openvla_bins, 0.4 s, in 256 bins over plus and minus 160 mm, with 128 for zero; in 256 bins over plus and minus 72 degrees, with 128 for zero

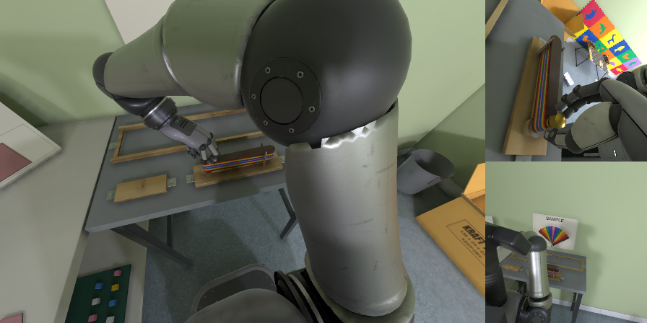R -92 -12 402, 0 61 79, 96 21 -17, 24, tips 13 21 105, 20 58 105, 6 57 105, -8 34 55. Base. Camera 389, 0 -61 -79

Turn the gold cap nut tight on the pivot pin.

128 128 128 128 78 64 78 128 128 128 128 128 128 128 128 128 128 128 128 128 128 128
